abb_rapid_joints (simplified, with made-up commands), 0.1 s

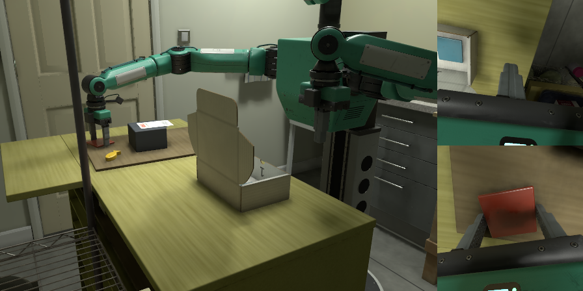R joints 92 36 -107 49 102 -79 -6, 769 -415 26, 0 0 -100, -30 95 0, 77. L joints 104 76 -86 120 -78 103 -134, 452 387 202, 0 0 -100, 0 100 0, 0. Torso joints 651. Base. Camera 1078 991 463, -48 -82 -32, -86 51 0
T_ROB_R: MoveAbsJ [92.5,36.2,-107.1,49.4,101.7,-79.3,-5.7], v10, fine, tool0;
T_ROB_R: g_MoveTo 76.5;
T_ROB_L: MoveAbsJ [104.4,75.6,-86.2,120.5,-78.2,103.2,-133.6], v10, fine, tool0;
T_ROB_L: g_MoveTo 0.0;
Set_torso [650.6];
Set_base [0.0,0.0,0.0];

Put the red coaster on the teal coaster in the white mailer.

T_ROB_R: MoveAbsJ [93.6,36.5,-106.7,50.1,101.4,-80.6,-5.2], v50, fine, tool0;
T_ROB_R: g_MoveTo 68.6;
Set_base [0.0,-0.1,0.0];
